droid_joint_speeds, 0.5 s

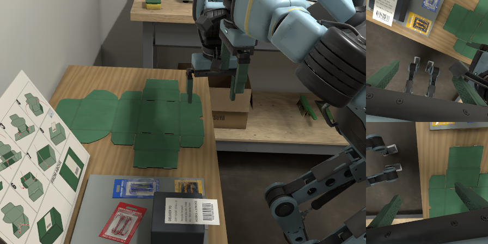R joints 146 30 -103 115 108 -81 -9, 436 -98 902, -1 0 -100, 100 1 -1, 110. L joints 151 19 -87 100 -62 97 -97, 431 36 1032, 0 0 -100, 0 -100 0, 110. Torso joints 305. Base. Camera 719 861 1450, -18 -82 -54, -98 18 5

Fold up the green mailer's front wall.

[0.00, 0.00, 0.00, 0.00, 0.00, 0.00, 0.00, 0.00, 0.00, 0.00, 0.00, 0.00, 0.00, 0.00, 0.00, 0.00, 0.000, 0.027, -0.165, -0.153]
